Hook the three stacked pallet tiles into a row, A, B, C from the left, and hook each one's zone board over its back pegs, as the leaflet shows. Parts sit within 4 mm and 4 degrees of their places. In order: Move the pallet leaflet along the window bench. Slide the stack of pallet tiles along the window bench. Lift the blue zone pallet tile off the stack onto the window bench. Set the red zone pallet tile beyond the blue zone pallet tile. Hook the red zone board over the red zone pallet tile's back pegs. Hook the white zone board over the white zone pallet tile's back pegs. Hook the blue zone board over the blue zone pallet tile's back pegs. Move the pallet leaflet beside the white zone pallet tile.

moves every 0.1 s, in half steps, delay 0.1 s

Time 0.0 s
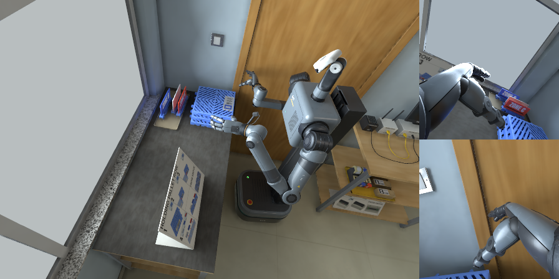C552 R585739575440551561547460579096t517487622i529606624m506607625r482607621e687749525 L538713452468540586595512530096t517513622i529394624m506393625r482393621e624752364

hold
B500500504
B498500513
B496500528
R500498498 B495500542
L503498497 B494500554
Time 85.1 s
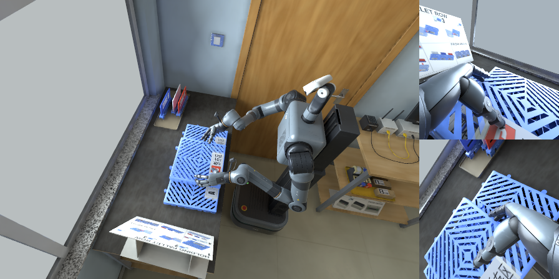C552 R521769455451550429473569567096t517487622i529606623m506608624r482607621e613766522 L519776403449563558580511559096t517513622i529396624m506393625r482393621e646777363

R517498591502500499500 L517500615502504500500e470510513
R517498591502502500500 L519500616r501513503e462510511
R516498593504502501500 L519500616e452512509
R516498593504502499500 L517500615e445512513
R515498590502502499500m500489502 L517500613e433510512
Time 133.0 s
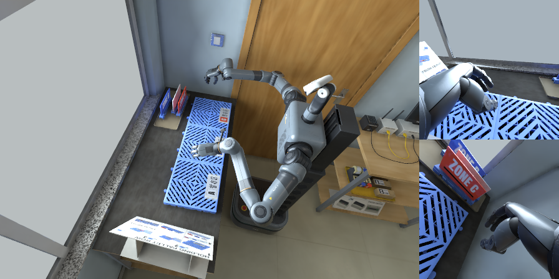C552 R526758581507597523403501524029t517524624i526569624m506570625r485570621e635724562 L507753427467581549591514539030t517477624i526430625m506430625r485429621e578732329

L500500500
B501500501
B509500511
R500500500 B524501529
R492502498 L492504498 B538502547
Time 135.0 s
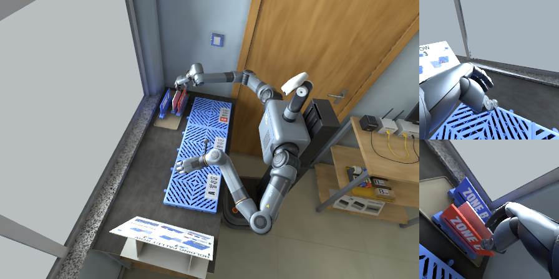C552 R475758556502597524400501504030t517524624i526569624m506570625r485570621e586724559 L487753401458581541581514556030t517477624i526430625m506430625r485429621e576732320

R497538487500498500500
R497546487t500505500i500496500m500495500r500494500
R498544491500498500500t500504500i500496500m500495500r500494500
R499544496t500504500i500496500m500495500r500494500
R500538500t500504500i500496500m500495500r501494500
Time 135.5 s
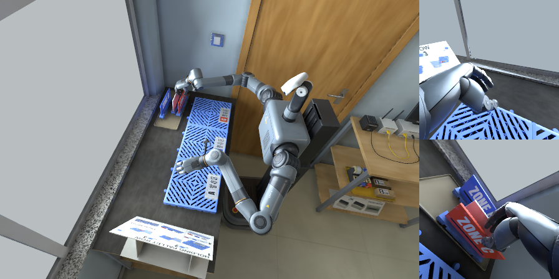C552 R474767553502597524400502503019t517529624i525565624m506564625r486564621e585728557 L487753401458581541581514556030t517477624i526430625m506430625r485429621e576732320

R500536500t500504500i500496500m500495500r501494500
R500534500t500504500i500496500m500495500r501494500
R500522500t500505500i500496500m500494500r501494500
Rt500505500i500496500m500494500
Rt500505500i500495500m500495500
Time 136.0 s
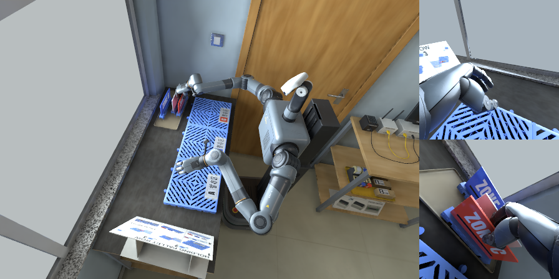C552 R474776553502597524400502503005t517535624i525559625m506556625r487554621e586732556 L487753401458581541581514556030t517477624i526430625m506430625r485429621e576732320

Rt501506498i500497499m500498499r500498499
Rt502517493i499492497m500496497
R500502500t504527487i499487494m500493495r500499500
Rt504528487i499485493m500492495r500496498
Rt504528487i499484493m500490495
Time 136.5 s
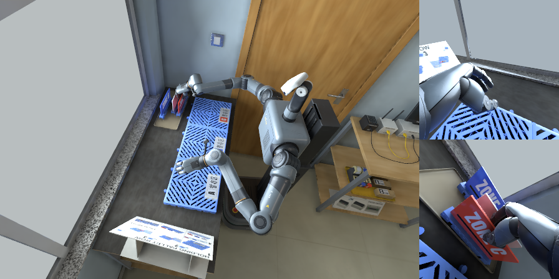C552 R474776553502597524400502503001t517538623i524557625m506554625r487552621e586732556 L487753401458581541581514556030t517477624i526430625m506430625r485429621e576732320

Rr500495498
Rr500496498
R500494500
R500474500
R502450499
R507430496
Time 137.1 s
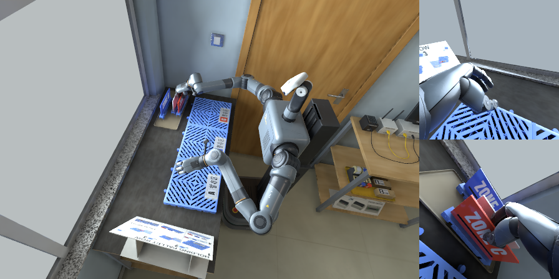C552 R474773553502597524400501503000t517539623i524557624m506554625r487551620e586731557 L487753401458581541581514556030t517477624i526430625m506430625r485429621e576732320

R517426490
R543456476500498500500
R564496464500496500500
R562518468500494498500
R543520476500494498500
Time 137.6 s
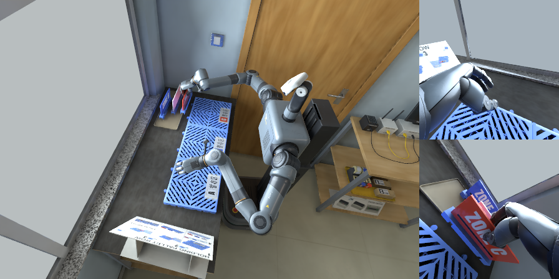C552 R484763548501597524400501501000t517539623i524557624m506554625r487551620e593725560 L487753401458581541581514556030t517477624i526430625m506430625r485429621e576732320

R522512485500496500500
hold
R500500500
hold
hold
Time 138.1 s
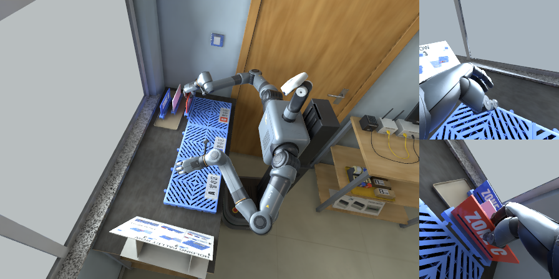C552 R488765545500597524400501498000t517539623i524557624m506554625r487551620e598724562 L487753401458581541581514556030t517477624i526430625m506430625r485429621e576732320

hold
R499500498
R499504498498498500500
R499508498
R499510496498498500500
R497510495
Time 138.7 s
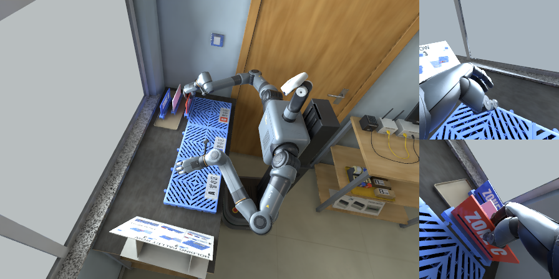C552 R488767545501597523400501497000t517539623i524557624m506554625r487551620e598725562 L487753401458581541581514556030t517477624i526430625m506430625r485429621e576732320

R497508495498498501500
R499508496498496501500
R500510498
R500510498
R500510498t503527487r500497499
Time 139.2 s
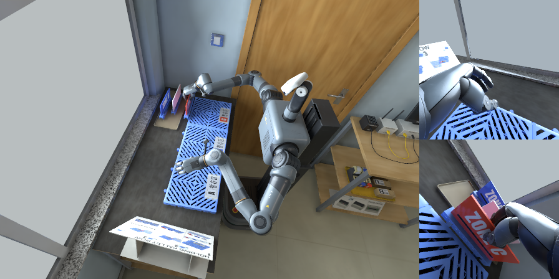C552 R487769544500598522400501495000t517539623i524557624m506554625r487551620e598726561 L487753401458581541581514556030t517477624i526430625m506430625r485429621e576732320

R502510499e502498500
R506508500e505492503
R508506500e508498502
R506508500e504500501
R502510499e500506498
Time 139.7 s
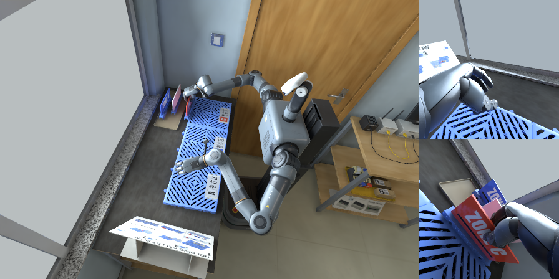C552 R488772544500598522400501495000t517539623i524557624m506554625r487551621e599726562 L487753401458581541581514556030t517477624i526430625m506430625r485429621e576732320

R500510500e499506498
R498510500
R500510500
R500510500
R500510500
